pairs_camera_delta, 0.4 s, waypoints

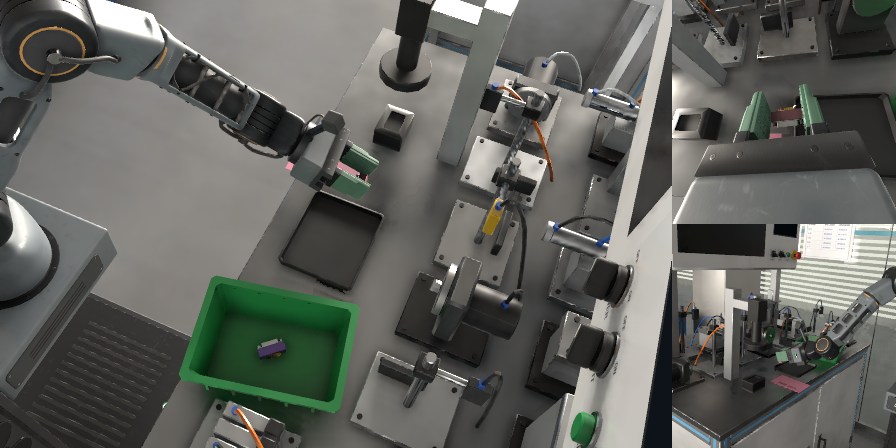R 42 -73 1016, 86 47 20, -30 79 -54, 38. Camera 1769, 6 -53 -85

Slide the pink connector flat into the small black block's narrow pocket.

position x=+13 y=-134 z=+84 rotation rx=-1.9 ry=+6.8 rz=+1.6 grip=-10
